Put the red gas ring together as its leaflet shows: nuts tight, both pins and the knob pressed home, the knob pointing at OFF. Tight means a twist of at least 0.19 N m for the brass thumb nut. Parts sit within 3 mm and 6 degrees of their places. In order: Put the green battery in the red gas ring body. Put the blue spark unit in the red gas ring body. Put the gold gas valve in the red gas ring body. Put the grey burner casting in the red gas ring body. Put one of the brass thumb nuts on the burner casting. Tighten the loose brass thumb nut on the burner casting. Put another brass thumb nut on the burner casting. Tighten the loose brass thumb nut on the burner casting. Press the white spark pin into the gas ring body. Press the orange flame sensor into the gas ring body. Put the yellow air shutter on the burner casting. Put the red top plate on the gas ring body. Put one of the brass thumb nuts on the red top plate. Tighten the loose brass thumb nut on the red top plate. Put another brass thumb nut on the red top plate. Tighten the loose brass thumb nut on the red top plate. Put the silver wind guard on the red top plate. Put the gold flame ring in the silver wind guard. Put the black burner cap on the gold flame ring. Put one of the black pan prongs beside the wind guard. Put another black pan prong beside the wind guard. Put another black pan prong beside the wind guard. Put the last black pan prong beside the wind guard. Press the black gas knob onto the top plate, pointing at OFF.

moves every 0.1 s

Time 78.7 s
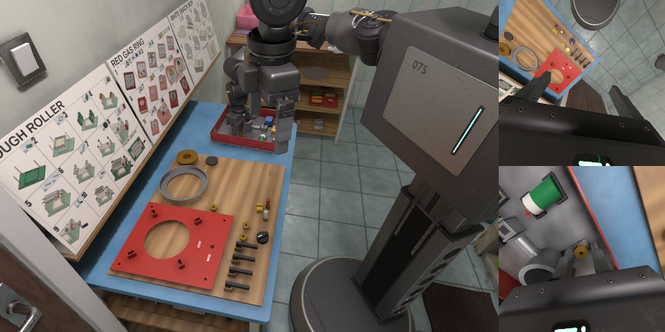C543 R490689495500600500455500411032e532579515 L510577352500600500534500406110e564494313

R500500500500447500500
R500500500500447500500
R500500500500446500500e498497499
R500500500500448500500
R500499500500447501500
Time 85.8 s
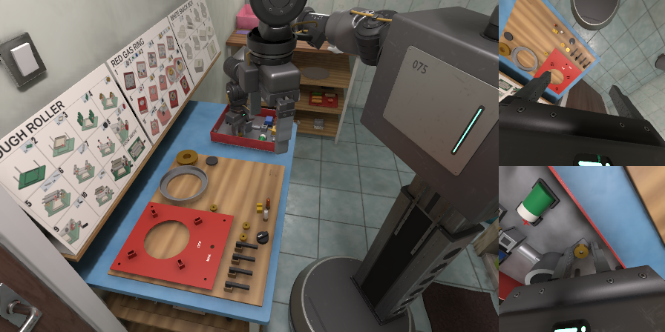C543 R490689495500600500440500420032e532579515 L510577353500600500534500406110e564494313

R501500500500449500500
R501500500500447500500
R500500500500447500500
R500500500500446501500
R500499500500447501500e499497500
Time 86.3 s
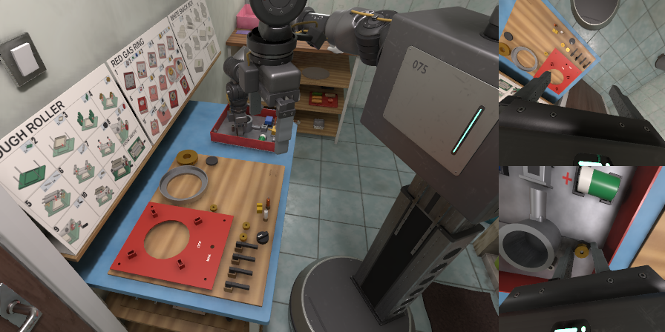C543 R490689495500600500531500405033e532578515 L510577353500600500534500406110e564494313

R500499500500447500500
R500500499500446500500
R501500500500447500500
R501500500500446500500
R501500500501447500500
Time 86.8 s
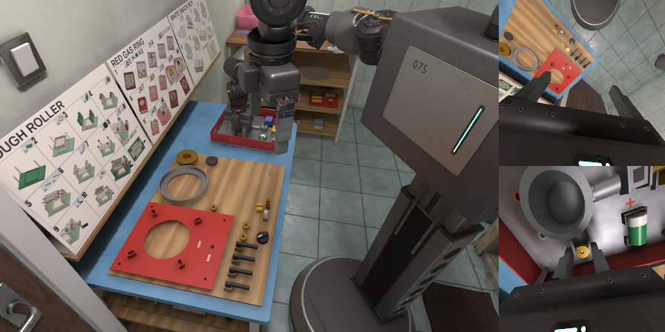C543 R490689495500600499596500473033e532578515 L510577352500600500534500406110e564494313

R500500500500447500500e498497499
R500499500500446500500
R500499500500447500500
R501500499500447500500
R500500499500446500500
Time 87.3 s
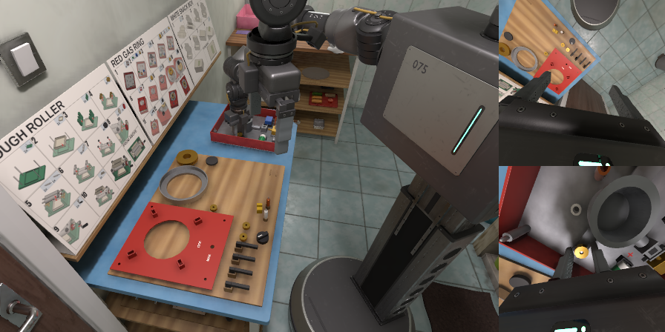C543 R490689495501600500576500565033e531577514 L510577352500600500534500406110e564494313

R500500500500447501500
R500499500500447500500
R500499500500448500500e497496499
R500500500500447500500
R500500500500446500500
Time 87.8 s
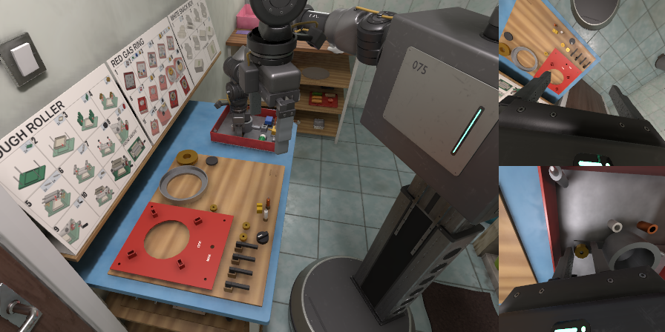C543 R490689495500600500488500599033e530576514 L510577352500600500534500406110e564495313

R501500500500446500500
R500500500500447500500
R500500500500448500500
R500499500500448500500
R500499499500447500500e498496499
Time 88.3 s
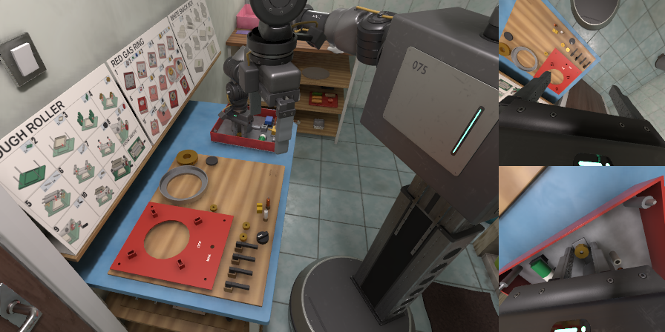C543 R490689495500600500411500545033e530576514 L510577353500600500534500406110e564495313

R500500500500451500467
R500500499500469500500
hold
hold
hold
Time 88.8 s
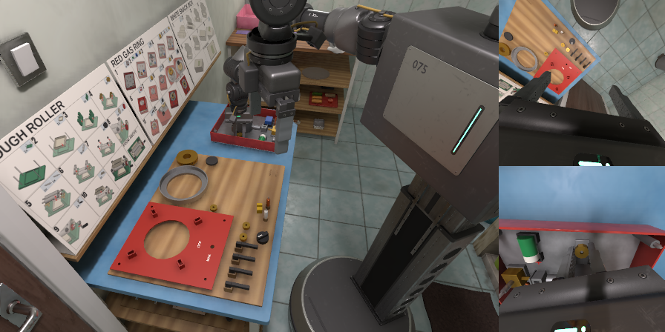C543 R490689495500600501400500500024e529575513 L510577353500600500534500406110e564494313

hold
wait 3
R500499500500522500500
R500499500500544500500
R500499500500553500500
R500499500500553500500
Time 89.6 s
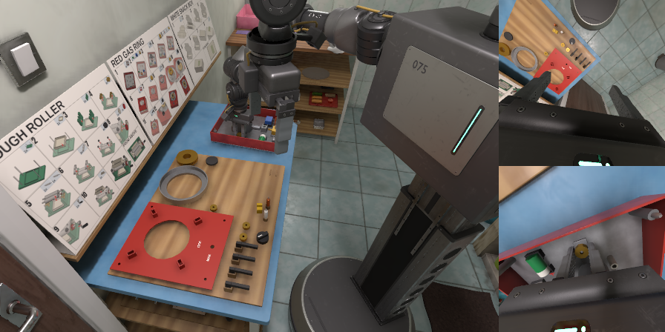C543 R490689495500600500412500548024e530576514 L510577353500600500534500406110e564494313

R500499500500554500500
R500499500500553500500
R500499500500553500500
R500499500500553500500e499499500
R500499500500553500500
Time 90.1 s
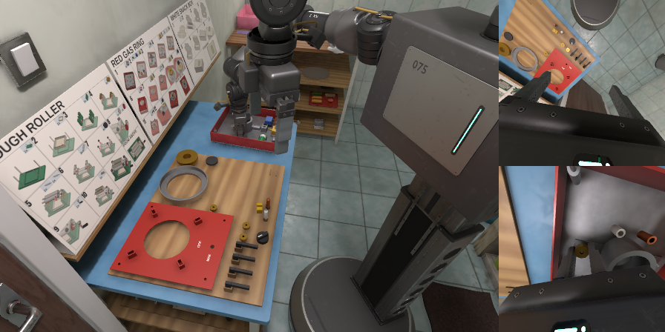C543 R490689495501600500492500600024e530576514 L510577352500600500534500406110e564495313

R500499500500553500500
R500499500500553500500
R500499500500553500500
R500499500500554500500
R500499500500553500500
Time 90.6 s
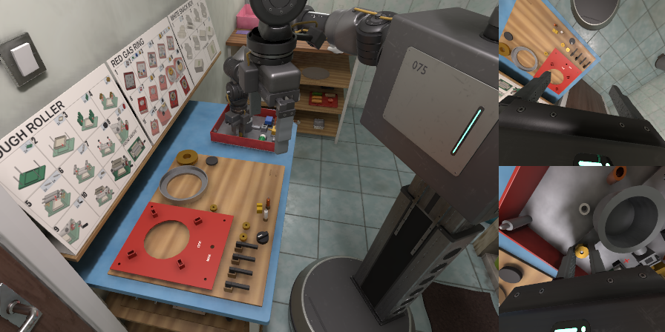C543 R490689495500600500578500562024e531577514 L510577352500600500534500406110e564495313

R500499500500553500500
R500499500500553500500
R500499500500553500500e500498500
R500499500500553500500
R500499500500554500500
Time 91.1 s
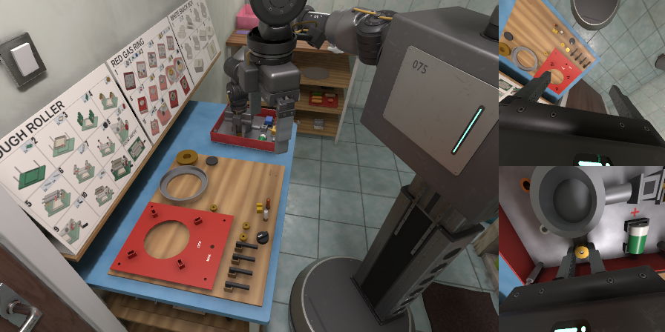C543 R490689495500600499595500470024e531577514 L510577352500600500534500406110e564494313

R500499500500553500500
R500499500500554500500
R500499500500553500500
R500499500500554500500
R500499500500554500500
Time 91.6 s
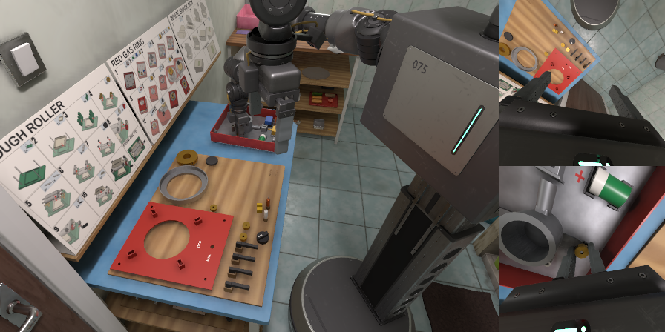C543 R490689495499600500528500404024e532578515 L510577353500600500534500406110e564494313

R500499500500553500500
R500499500500553500500e497497499
R500499500500553500500
R500499500500550500500
R500499500500532500500
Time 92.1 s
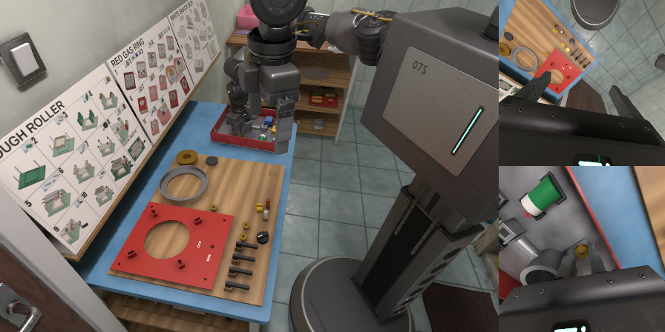C543 R490689495500600500437500422024e532578515 L510577352500600500534500406110e564495313

hold
R500499500500502500500
hold
hold
R500499500500499500515
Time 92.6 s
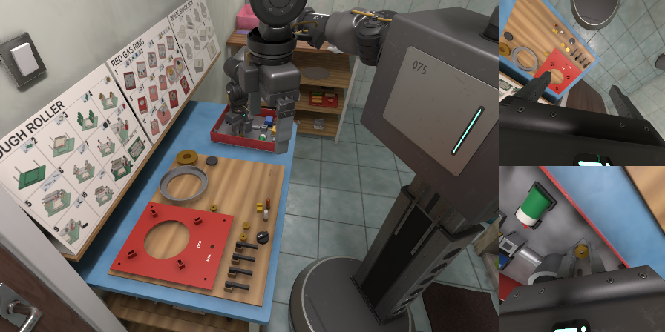C543 R490689495500600500429500429024e532578515 L510577352500600500534500406110e564495313

R500499500500495500509
R500499500500478500500
R500499499500459500500
R501499499500449500500
R501500500500447500500
